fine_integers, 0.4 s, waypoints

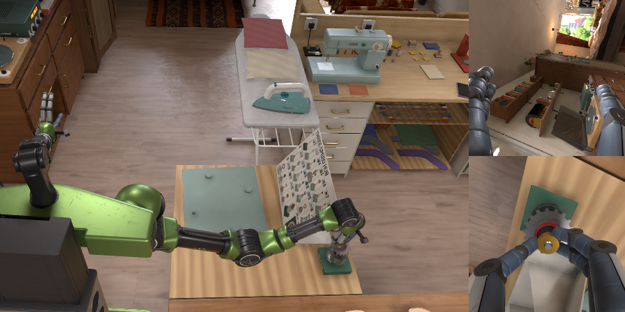R 252 -911 899, 0 1 -100, -51 86 1, 18, tips 0 -18 146, 12 15 147, -12 18 147. L 642 220 1121, 95 0 32, 32 0 -95, 126, tips 0 75 145, 12 -74 147, -12 -74 147. Base. Camera -622 -441 2203, 70 -3 -71, 3 -100 7
25173,-91087,89885,-8334,30256,98,1789,0,-1849,14556,1151,1543,14671,-1152,1757,14709,64228,21957,112083,-9653,9665,-13460,12610,0,7518,14543,1151,-7407,14654,-1152,-7407,14654,0,0,0

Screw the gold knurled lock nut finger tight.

25353,-91038,89945,-16325,26835,45,2847,0,-2380,14561,1151,2264,14693,-1151,2349,14722,64234,21986,112066,-9665,9659,-13473,12610,0,7519,14542,1151,-7410,14652,-1152,-7410,14652,2,6,1
